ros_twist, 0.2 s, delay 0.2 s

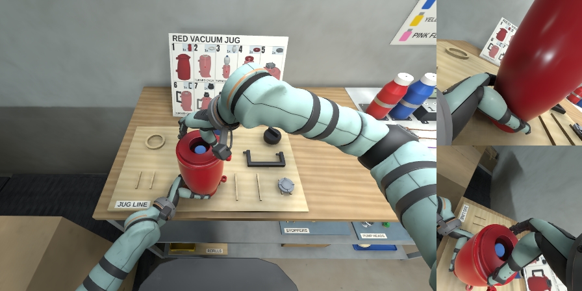R 384 44 1067, 2 3 -100, 56 82 4, 81, tips 10 -14 101, 20 91 104, 4 91 105. L 379 46 890, 28 -93 -24, -96 -29 0, 81, tips 12 7 104, 18 -91 102, 4 -86 106. Base. Head 0 48. Camera 107 1 1420, 61 0 -79, 0 -100 0

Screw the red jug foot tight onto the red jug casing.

right_twist: {linear: {x: 0.000, y: -0.002, z: 0.000}, angular: {x: 0.00, y: 0.00, z: 0.00}}
right_gripper: {position: 0.081}
right_thumb: {thumb_x: 0.000, thumb_y: -0.013, thumb_z: -0.011}
right_index: {index_x: -0.001, index_y: 0.027, index_z: -0.022}
right_middle: {middle_x: 0.000, middle_y: 0.021, middle_z: -0.015}
left_twist: {linear: {x: 0.000, y: 0.000, z: 0.000}, angular: {x: 0.00, y: 0.00, z: 0.00}}
left_gripper: {position: 0.069}
left_thumb: {thumb_x: 0.000, thumb_y: 0.000, thumb_z: 0.000}
left_index: {index_x: 0.000, index_y: 0.000, index_z: 0.000}
left_middle: {middle_x: 0.000, middle_y: 0.000, middle_z: 0.000}
cmd_vel: {linear: {x: 0.000, y: 0.000}, angular: {z: 0.00}}
head: {pan: 0.00, tilt: 0.00}
